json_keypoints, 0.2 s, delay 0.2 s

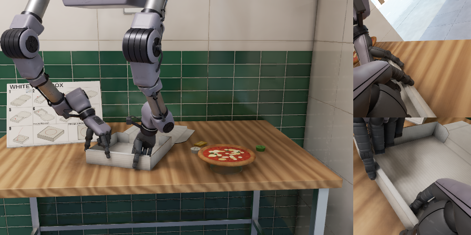R 16 -80 19, -40 6 -91, 79 52 -31, 6, tips 18 32 126, 22 64 123, 5 44 70, -11 40 61, -27 37 56. L 15 77 49, 1 3 -100, 12 99 3, 69, tips 15 11 123, 26 -103 125, 5 -43 74, -11 -40 66, -27 -38 59. Base. Camera -1080 -637 506, 91 33 -24, 34 -94 0
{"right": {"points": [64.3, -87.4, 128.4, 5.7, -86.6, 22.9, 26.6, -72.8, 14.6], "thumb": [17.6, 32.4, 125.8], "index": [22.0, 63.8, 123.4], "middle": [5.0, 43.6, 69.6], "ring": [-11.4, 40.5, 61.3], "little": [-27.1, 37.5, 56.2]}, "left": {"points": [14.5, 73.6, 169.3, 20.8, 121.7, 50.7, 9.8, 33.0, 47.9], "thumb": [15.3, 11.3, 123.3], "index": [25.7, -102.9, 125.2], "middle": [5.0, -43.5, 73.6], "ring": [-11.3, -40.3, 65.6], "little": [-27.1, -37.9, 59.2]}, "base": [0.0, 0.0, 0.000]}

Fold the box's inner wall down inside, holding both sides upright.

{"right": {"points": [65.3, -85.3, 117.9, 5.3, -76.0, 13.7, 24.2, -67.0, 6.0], "thumb": [16.9, 44.4, 123.3], "index": [22.9, 78.7, 127.2], "middle": [5.0, 43.6, 69.7], "ring": [-11.5, 40.5, 61.4], "little": [-27.1, 37.6, 55.5]}, "left": {"points": [16.1, 82.5, 169.1, 22.4, 132.6, 51.0, 11.9, 41.7, 47.3], "thumb": [15.1, 11.0, 123.5], "index": [26.5, -105.4, 124.4], "middle": [5.0, -43.5, 73.8], "ring": [-11.4, -40.3, 65.2], "little": [-27.2, -38.0, 58.7]}}
